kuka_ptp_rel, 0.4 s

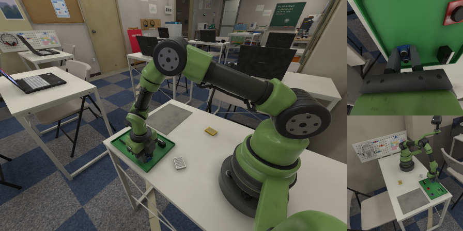R joints -21 65 90 -8 30 13, 330 125 15, 0 0 -100, 0 -100 0, 25. Camera 54 311 423, 50 -64 -58, -79 -61 0

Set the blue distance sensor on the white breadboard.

PTP_REL {A1 0.18, A2 -6.76, A3 4.93, A4 -0.57, A5 2.14, A6 -0.75}
GRIP(0.0)
